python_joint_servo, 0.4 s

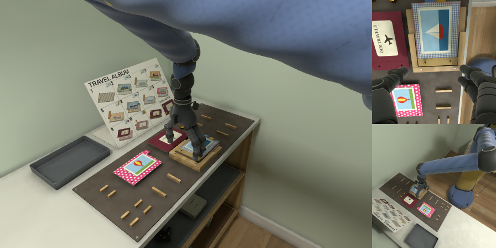R joints 104 5 119 105 57 7 8, 576 -681 76, -1 1 -100, -90 44 1, 119, tips 0 -72 176, 15 69 178, -15 69 178. Torso joints 745. Base. Camera 358 16 633, 24 -81 -53, -96 -29 0
arm.servo_j([1.820, 0.091, 2.085, 1.829, 0.996, 0.116, 0.138])
arm.gripper.move(0.119)
arm.move_thumb(0.000, -0.072, 0.176)
arm.move_index(0.015, 0.069, 0.178)
arm.move_middle(-0.015, 0.069, 0.178)
torso.move(0.745)
base.move(0.000, 0.000, 0.000)

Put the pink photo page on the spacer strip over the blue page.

arm.servo_j([1.836, 0.023, 2.124, 1.714, 0.985, 0.199, 0.243])
arm.gripper.move(0.118)
arm.move_index(0.015, 0.070, 0.178)
arm.move_middle(-0.015, 0.070, 0.178)
base.move(0.000, 0.000, -0.001)
